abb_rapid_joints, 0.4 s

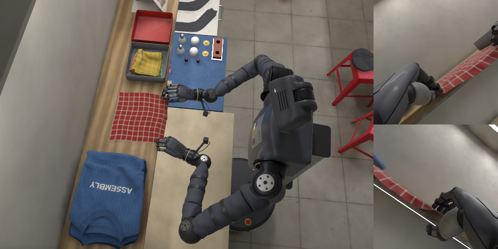R joints 5 47 -40 114 -79 -35 114, 544 -186 398, 87 19 -45, 43 13 89, 38, tips 15 20 124, 21 73 126, 4 74 126, -13 73 122, -28 75 110. L joints 64 38 -108 123 -39 -77 104, 518 44 418, 76 -20 -61, -59 18 -79, 0, tips 11 -47 123, 21 -48 125, 2 -53 127, -12 -46 121, -27 -49 109. Torso joints 931. Base. Camera 326 516 1784, 6 -39 -92, -98 -19 1
T_ROB_R: MoveAbsJ [5.0,47.1,-40.3,113.7,-79.2,-34.6,114.3], vmax, fine, tool0;
T_ROB_R: g_MoveTo 38.0;
T_ROB_R: Set_thumb [14.7,20.4,124.4];
T_ROB_R: Set_index [21.3,73.2,125.8];
T_ROB_R: Set_middle [4.0,73.6,125.6];
T_ROB_R: Set_ring [-12.8,73.0,121.8];
T_ROB_R: Set_little [-27.6,75.4,109.6];
T_ROB_L: MoveAbsJ [64.2,38.1,-107.7,122.6,-39.1,-77.4,104.1], vmax, fine, tool0;
T_ROB_L: g_MoveTo 0.0;
T_ROB_L: Set_thumb [10.7,-47.4,122.6];
T_ROB_L: Set_index [21.1,-48.2,125.0];
T_ROB_L: Set_middle [2.3,-52.5,127.0];
T_ROB_L: Set_ring [-11.9,-46.1,120.9];
T_ROB_L: Set_little [-27.1,-49.0,109.2];
Set_torso [931.4];
Set_base [0.0,0.0,0.0];

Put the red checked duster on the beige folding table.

T_ROB_R: MoveAbsJ [4.9,48.0,-40.0,114.4,-79.1,-33.9,115.0], vmax, fine, tool0;
T_ROB_R: g_MoveTo 29.1;
T_ROB_R: Set_thumb [15.3,23.7,123.9];
T_ROB_R: Set_index [20.7,69.4,125.4];
T_ROB_R: Set_middle [4.0,70.9,124.4];
T_ROB_R: Set_ring [-12.8,67.1,121.8];
T_ROB_R: Set_little [-27.7,69.8,109.6];
T_ROB_L: MoveAbsJ [64.1,38.0,-107.8,122.3,-38.9,-77.2,104.3], vmax, fine, tool0;
T_ROB_L: Set_thumb [15.8,-50.3,121.7];
T_ROB_L: Set_index [20.3,-44.2,123.0];
T_ROB_L: Set_middle [4.4,-46.5,124.0];
T_ROB_L: Set_ring [-12.0,-47.1,120.9];
T_ROB_L: Set_little [-27.0,-48.9,109.2];
Set_base [-0.1,0.0,0.0];
